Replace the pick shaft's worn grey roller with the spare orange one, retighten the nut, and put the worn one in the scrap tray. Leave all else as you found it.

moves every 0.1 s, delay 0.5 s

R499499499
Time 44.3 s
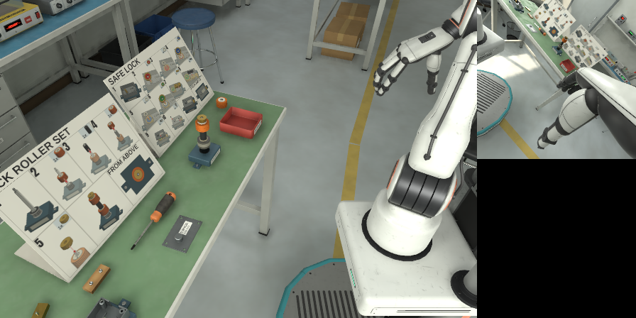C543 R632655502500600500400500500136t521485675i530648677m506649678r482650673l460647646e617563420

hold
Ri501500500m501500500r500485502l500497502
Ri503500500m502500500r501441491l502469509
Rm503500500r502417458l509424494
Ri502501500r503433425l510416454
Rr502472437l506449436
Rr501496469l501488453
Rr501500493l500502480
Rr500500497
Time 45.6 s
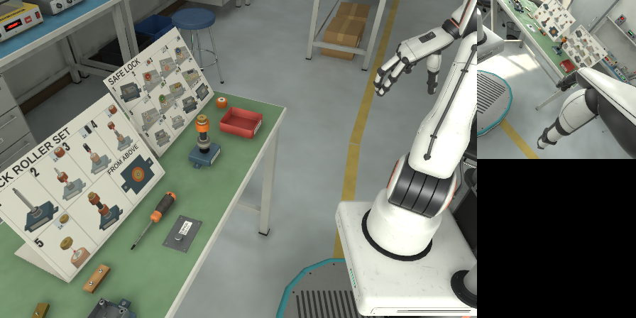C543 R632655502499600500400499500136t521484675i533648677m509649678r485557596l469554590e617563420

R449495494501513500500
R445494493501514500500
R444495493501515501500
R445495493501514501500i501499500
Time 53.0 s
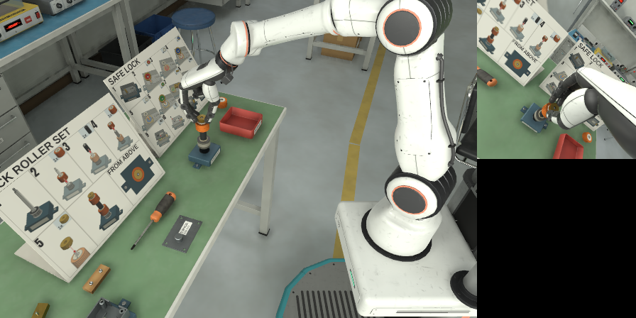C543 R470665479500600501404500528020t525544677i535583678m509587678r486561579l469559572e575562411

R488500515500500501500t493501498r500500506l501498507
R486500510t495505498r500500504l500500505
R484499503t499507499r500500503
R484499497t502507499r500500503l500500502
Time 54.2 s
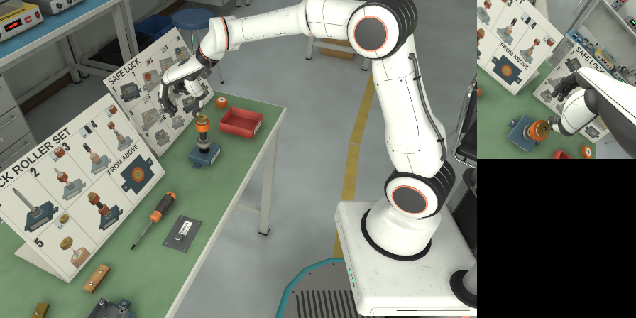C543 R456665484500600500404500527051t517533675i534605678m509605678r486558593l469556583e565568418

R516500507t495488501
R512500512t492490501
R506499515t491496500
R499499515t492501500
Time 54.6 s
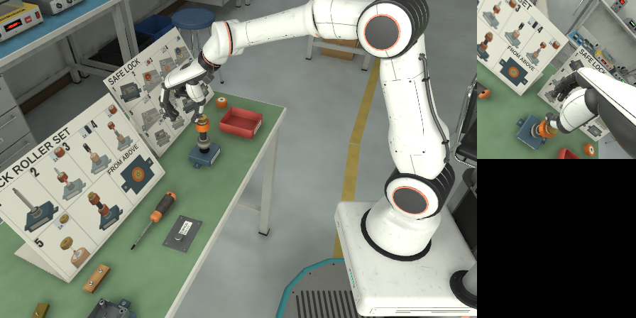C543 R458664478500600501404500528047t526537675i534605678m509605678r486557594l470555585e569565414

R493499513t495504499
R488500508t498506499
R485499503t500507499
R485499497t503507500
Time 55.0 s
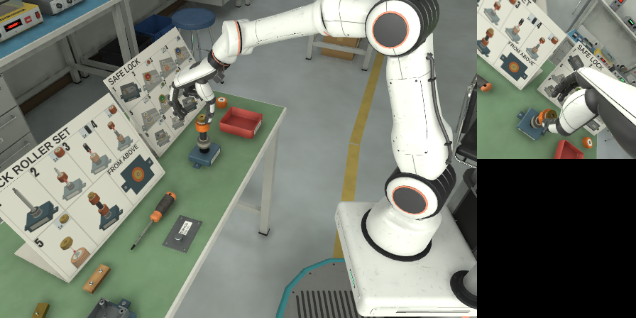C543 R465665481500600500404500528064t525519677i534605678m509605678r486557594l470555585e572564413

R487498491t505508500
R490499487t507507500
R496500483t509504500
R502500482t509499501
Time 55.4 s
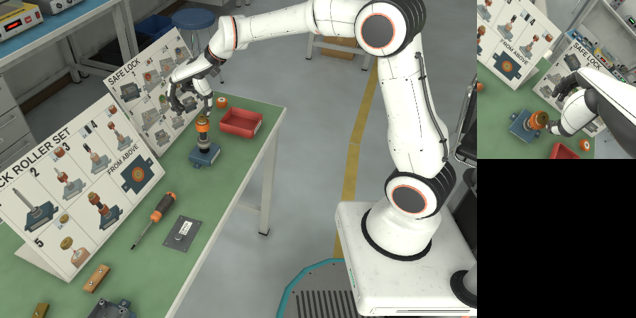C543 R462665486500600500404500528063t516521677i534605678m509605678r486557594l470555585e568566417

R509499483t507496501
R514500488t505493501
R517500494t502490501
R518500500t498489501
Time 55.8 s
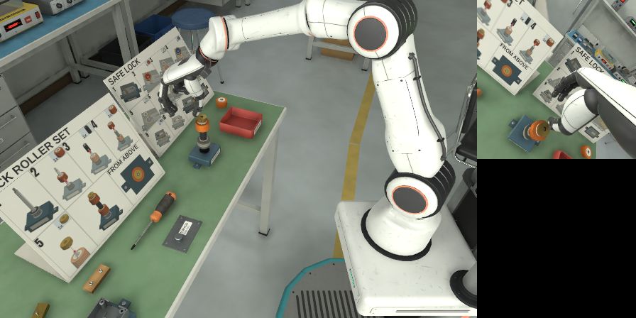C543 R456664484500600500404500527052t516532676i534605678m509605678r486557594l470555585e565568418

R516500506t494489501
R513500511t492491501
R507499515t491496500
R500499516t491501500
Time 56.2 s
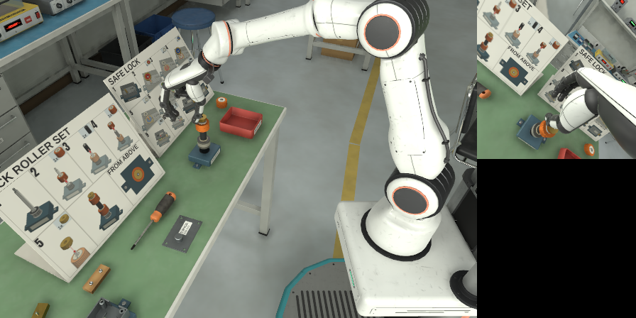C543 R459664478500600500404500528049t528534676i534605678m509605678r486557594l470555585e569565414

R493499514t493505500
R488499510t496508500
R486499503t500508499
R486499497t502508499
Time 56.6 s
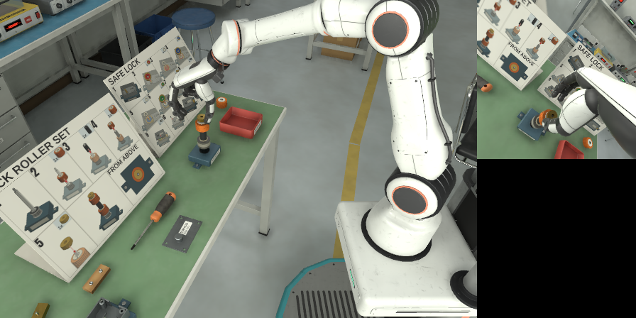C543 R465665480500600500404500528062t527521677i534605678m509605678r486557594l470555585e572564413

R486498491t505507499
R490499487t505504500
R496499484t507502500
R503499482t508499501
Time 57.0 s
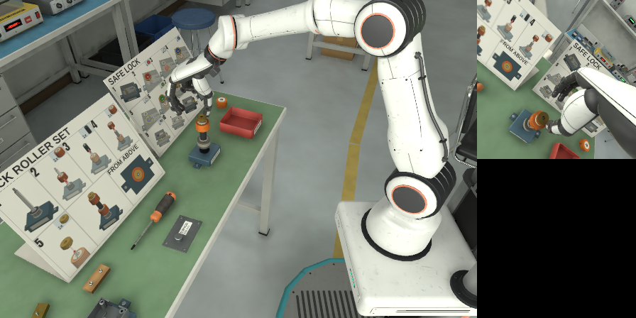C543 R461665487500600500404500528062t515521677i534605678m509605678r486557594l470555585e568567417

R510500484t507496501
R514500488t505493502
R517500494t502489502
R519500500t499488502
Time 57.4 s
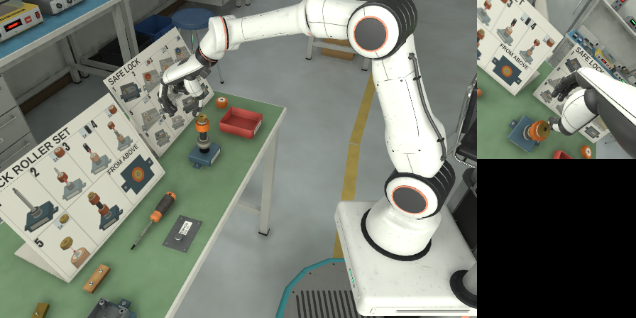C543 R456664484500600500404500527051t516532675i534605678m509605678r486557594l470555585e565568418

R517500507t495489501
R513500510t493492500
Rt492496499
R503499503t492501499
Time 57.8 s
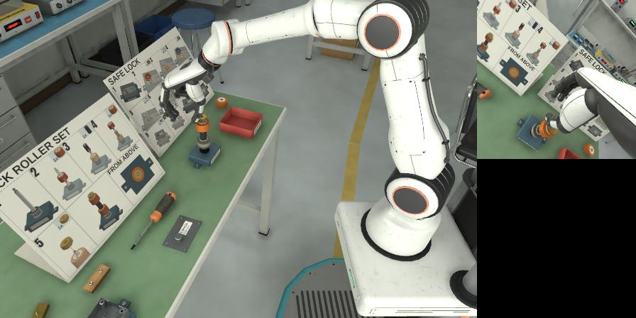C543 R459664478500600500404500528049t527534676i534605678m509605678r486557594l470555585e569565414

Rt494503499
Rt497505500
R500499501t499506500
R500498507t500506500
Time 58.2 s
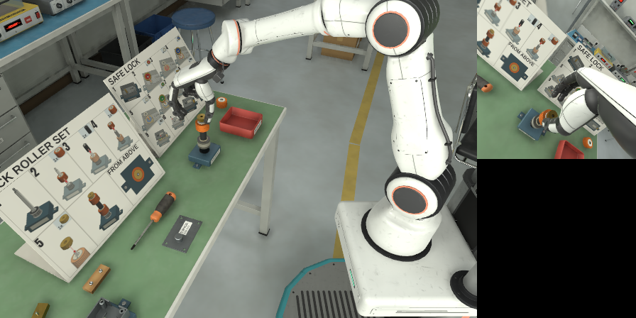C543 R465664480500600500404500528063t526520677i534605678m509605678r486557594l470555585e572564413

R498498512t501508499
R493499513
R488499509t502510499
R484499504t503510499
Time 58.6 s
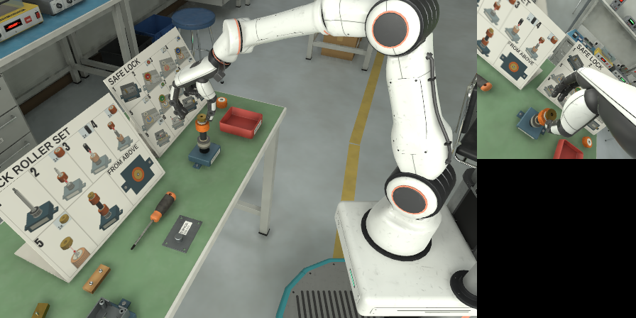C543 R465664481500600500404500528062t519521677i534605678m509605678r486557594l470555585e572564414

R484499497t505510500
R486499491t506507500
R490499486
R496500483t505499501
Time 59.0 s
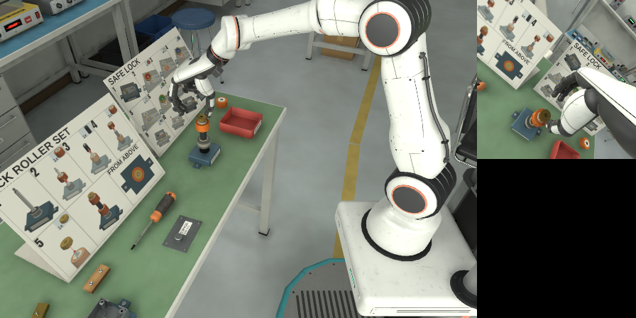C543 R463664486500600500404500528061t517522676i534605678m509605678r486557594l470555585e570566416

R503499484t503497501
R509499486t502495501
R514500489t501493500
R517500495t499489501
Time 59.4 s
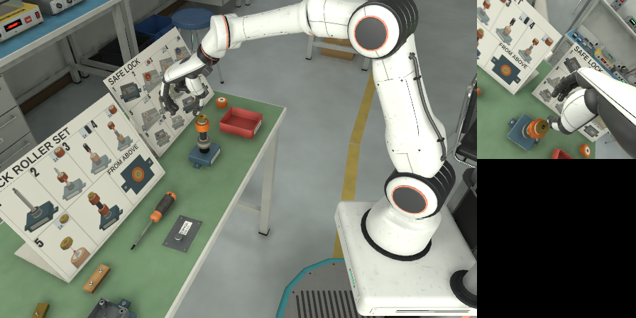C543 R457664485500600500404500527051t519533676i534605678m509605678r486557594l470555585e566568418

R518500501t497488501
R516499507t494489501
R512499512t492491500
R506499516t491496500
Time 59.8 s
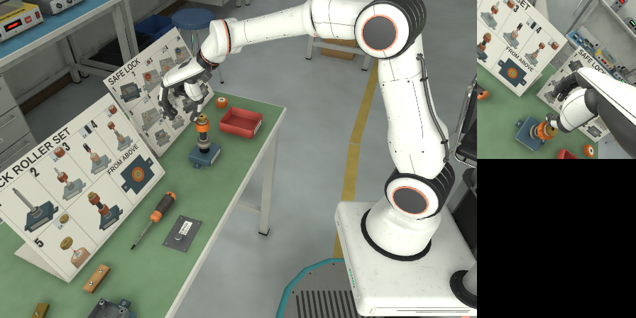C543 R457664479500600500404500528047t524537676i534605678m509605678r486557594l470555585e568566415

R499499517
R493499514t495505499
R489499510t498506499
R485499504t500508499
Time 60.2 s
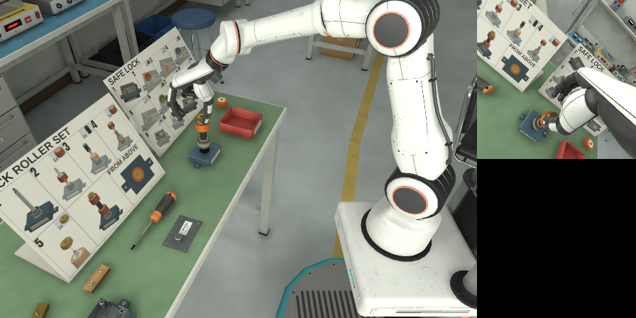C543 R464664479500600500404500528060t527523677i534605678m509605678r486557594l470555585e572564413

R485499498t503507500
R487499491t505507500
R490499487t507507501
R496499483t509504501
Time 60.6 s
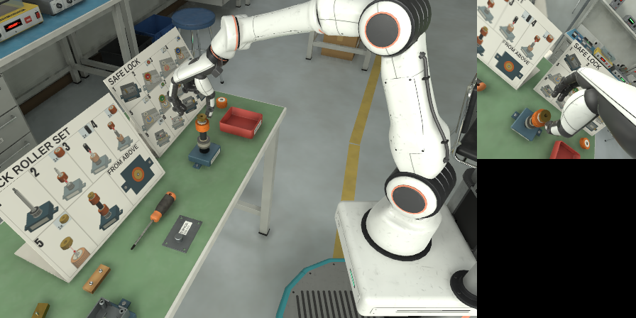C543 R463664486500600500404500528064t517519676i534605678m509605678r486557594l470555585e570566416

R502500482t509500501
R509500484t508495501
R514500488t505493501
R517500494t502490501
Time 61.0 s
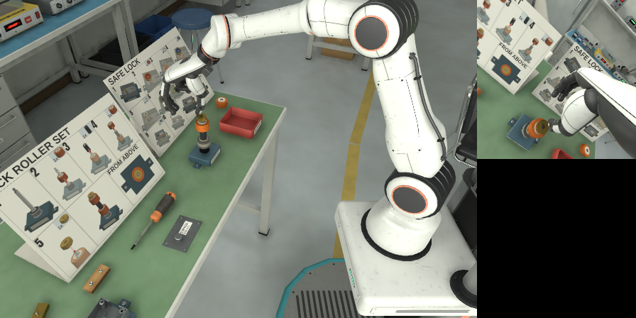C543 R457664485500600500404500527055t514529676i534605678m509605678r486557594l470555585e566568418

R518499500t498489501
R516499507t495490501
R513499512t493493500
R506499515t493498500
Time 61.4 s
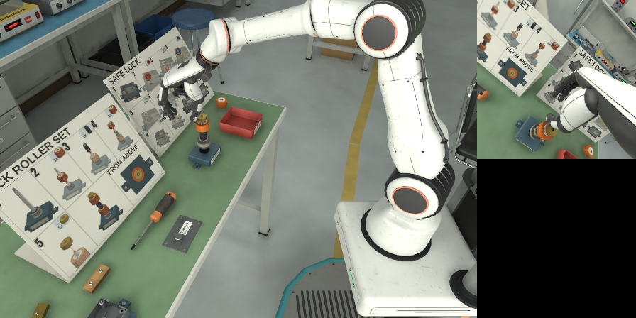C543 R458664479500600500404500528048t525535676i534605678m509605678r486557594l470555585e568566415

R499500515t494502499
R493500513t496505499
R489499509t499508499
R486499504t501508500
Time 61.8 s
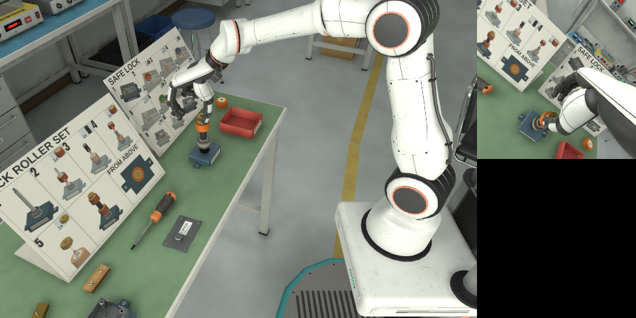C543 R464664479500600500404500528060t528524677i534605678m509605678r486557594l470555585e572564413

R485499498t503508500
R486499491t505506500
R491499487t505503500
R497499483t506499501
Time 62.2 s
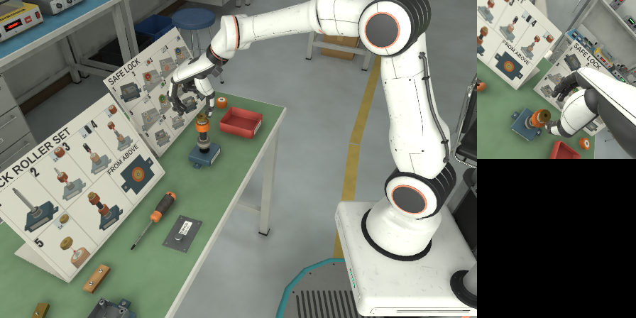C543 R463664486500600500404500528064t517520676i534605678m509605678r486557594l470555585e570566416

R503499484t504496501
R509499486t503495501
R514499489t501493501
R518499495t498491501
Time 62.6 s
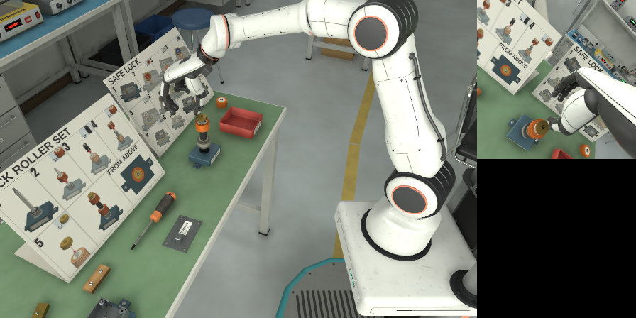C543 R457664485500600500404500527052t518532676i534605678m509605678r486557594l470555585e566568418

R518499501t496492500
R516500507t494494500
R515500509t493497500
R519501503t494502500
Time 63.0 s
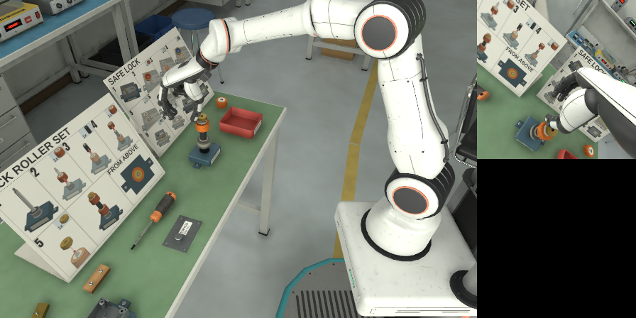C543 R458663478500600500404500528051t526532676i534605678m509605678r486557594l470555585e568566415

R521502497t496504500
R514501495t500505500
R505499497t502505499i499497500m500496500
R501498500t502510499i499492500m500491500
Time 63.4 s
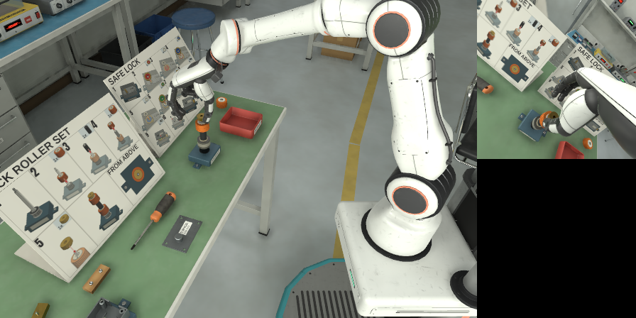C543 R464664479500600500404500528062t524521677i534605678m509605678r486557594l470555585e572564413

R501497500t501512500i500489500m500488500
Rt500510500i500490500m500488500
R500498499t500509500i500490500m500488500
Rt500510500i500489500m500488500
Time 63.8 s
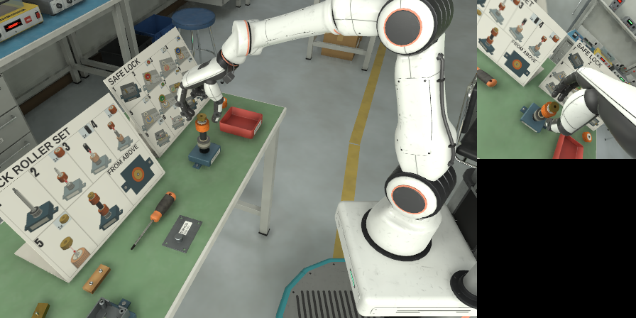C543 R471664479499600500404499528058t519525677i534605678m509605678r486557594l470555585e576562411

Rt500510500i500489500m500495500
Rt500500499i500502500m500499499
Rt501504498i499501499m500497498r500500498l500501498
R501497499t501509497i499499498m499495497r500500496l501500496
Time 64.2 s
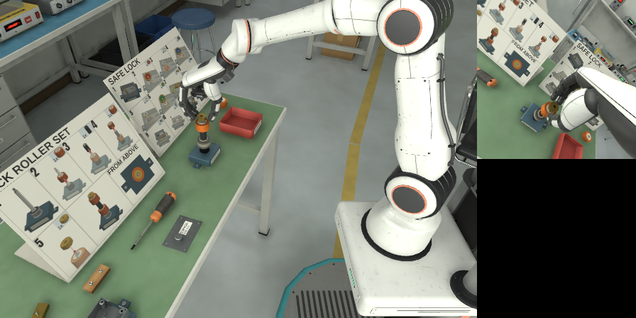C543 R471664479500600500404500528031t521539676i534592678m509590678r486557594l470555585e576562411

R502488499i499497499r500500496l501501496
R503481496t501510498i499495499m500493498r500500496l501501496
R508483489500499500500r500500496l501501496
R514492480500498500500r499500496
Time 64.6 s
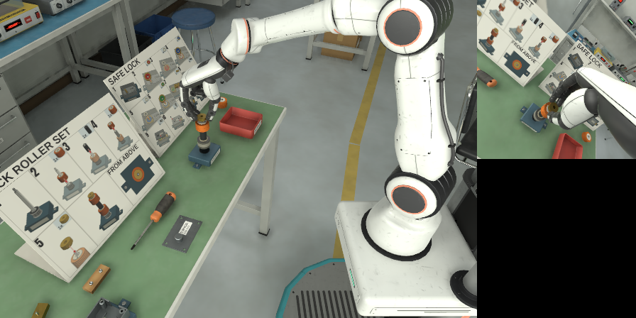C543 R471664479500600500404500528023t521542677i534587678m509586678r486557593l470555585e576562411

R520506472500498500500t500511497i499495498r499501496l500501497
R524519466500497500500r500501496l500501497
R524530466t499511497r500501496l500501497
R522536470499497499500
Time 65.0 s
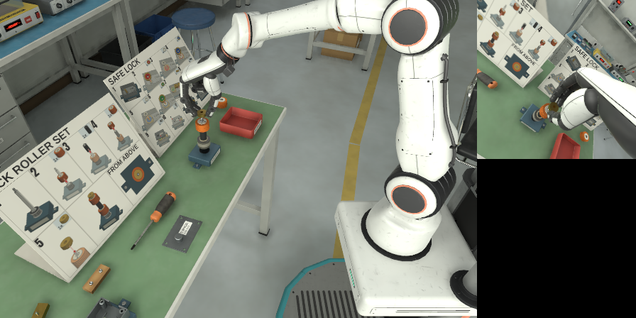C543 R471660479500600500404500528021t522544676i533587678m509585678r486557589l470556580e577561409

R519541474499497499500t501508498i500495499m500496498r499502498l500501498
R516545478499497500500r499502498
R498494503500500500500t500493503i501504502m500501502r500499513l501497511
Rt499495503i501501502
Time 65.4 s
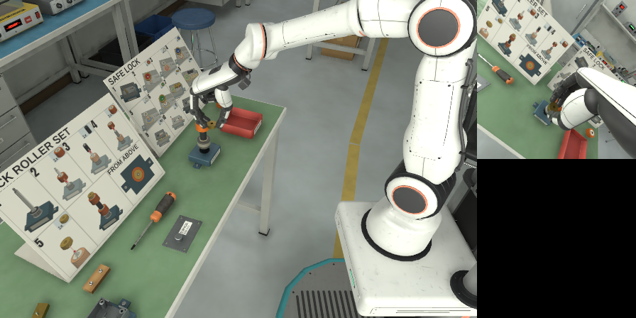C543 R481663466499600501403499524020t522544676i533587677m509584678r486558583l470558575e585558402

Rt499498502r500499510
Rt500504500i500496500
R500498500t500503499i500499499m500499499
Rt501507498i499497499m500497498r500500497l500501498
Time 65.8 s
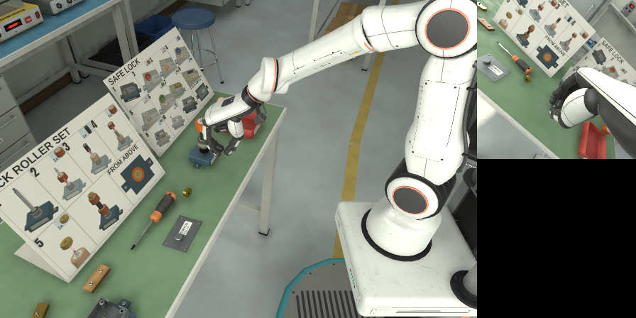C543 R488679456500600500402500521003t522554673i533581676m509578675r486559580l469559573e587558400

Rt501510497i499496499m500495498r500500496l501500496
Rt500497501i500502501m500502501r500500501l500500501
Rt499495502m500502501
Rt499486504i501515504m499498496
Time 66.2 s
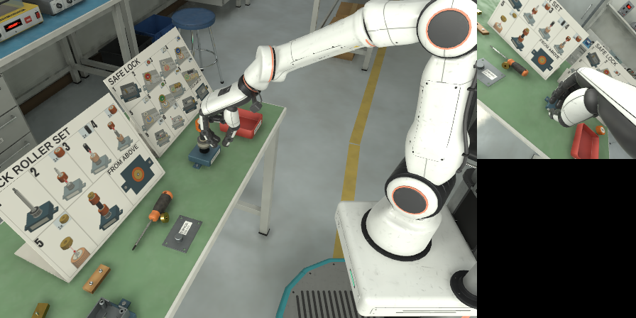C543 R486673459500600500402500522007t521552676i534581678m509579678r486557594l470555584e588558399

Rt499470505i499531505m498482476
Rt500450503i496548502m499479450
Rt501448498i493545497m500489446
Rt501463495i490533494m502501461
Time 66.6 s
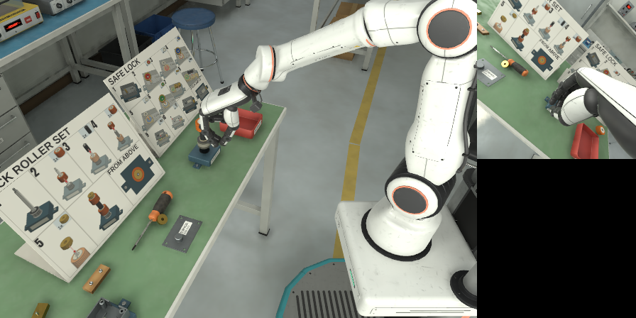C543 R486673459500600501402500522002t522555675i533580678m509578677r486557592l470555583e588557399

Rt500481495i492517495
hold
Rm500502496
Rm500502497
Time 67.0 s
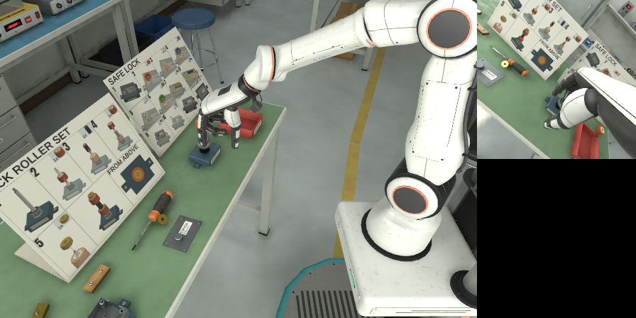C543 R486673459500600501402500522043t521522681i532615683m507559647r486557594l470555585e588557399

hold
hold
hold
R495499492501496501500t500509502i500497501
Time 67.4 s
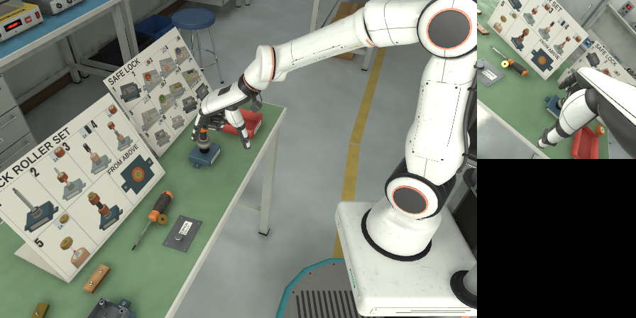C543 R486673459500600501402500522098t521485675i522648676m509560608r486557594l470555585e588557399

R489500483503491501500t500514502i500492502
R485501476504486501500t500516501i500487502
R483502473504484501500t500511500i500485501
R482503472504484502500t500510500i500489500
R482504472504484502500t500512500i500490500
R483505472503483502500t500513500i500490500
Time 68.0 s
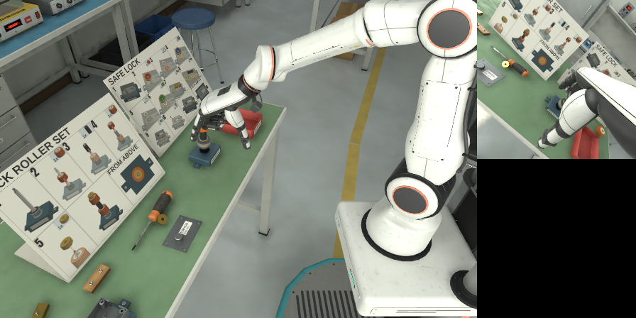C543 R485673458499600501402499519097t521487675i522648676m509562605r486557594l470555585e588557399

R482506471503483502500t500510500i500489500
R482507472503483503500t500509500i500490500
R483508472503483503500t500509500i500489500
R484508473503484502500t500509500i500489500
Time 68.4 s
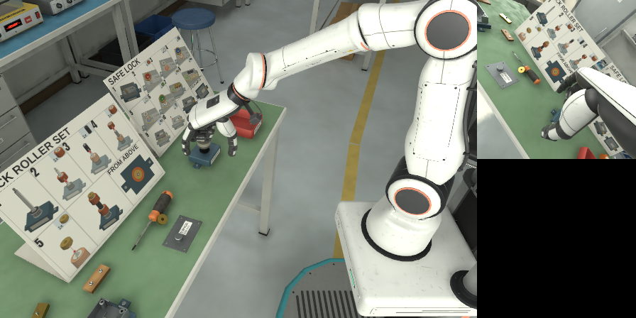C543 R478673448498600507400498500072t521503677i522631678m509562605r486557594l470555585e586558399

R483509473504484502500t500509500i500488500
R483510473504483502500t500509500i500494500
R483511474503483502500t500503500i500494500
R483512475503484503500t500503500
